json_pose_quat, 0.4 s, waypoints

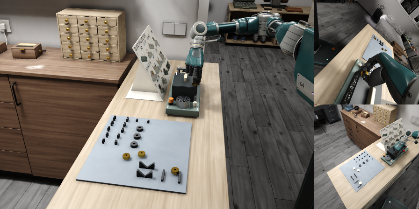R 343 -406 142, 2 0 -100, 26 96 1, 8, tips 15 37 122, 23 56 124, 6 64 124, -9 41 57, -21 40 52. Base. Camera 671 783 695, -11 -87 -49, -99 11 2
{"arm": {"position": [0.343, -0.406, 0.142], "rotation": [0.008, 0.133, 0.991, 0.002], "gripper": 0.008, "thumb": [0.015, 0.037, 0.122], "index": [0.023, 0.056, 0.124], "middle": [0.006, 0.064, 0.124], "ring": [-0.009, 0.041, 0.057], "little": [-0.021, 0.040, 0.052]}, "base": [0.000, 0.000, 0.000]}

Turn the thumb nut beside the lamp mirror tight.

{"arm": {"position": [0.346, -0.406, 0.130], "rotation": [0.007, 0.314, 0.949, 0.004], "gripper": 0.000, "thumb": [0.018, 0.059, 0.113], "index": [0.021, 0.047, 0.120], "middle": [0.006, 0.054, 0.119], "ring": [-0.010, 0.042, 0.056], "little": [-0.021, 0.042, 0.051]}, "base": [0.000, 0.000, 0.001]}
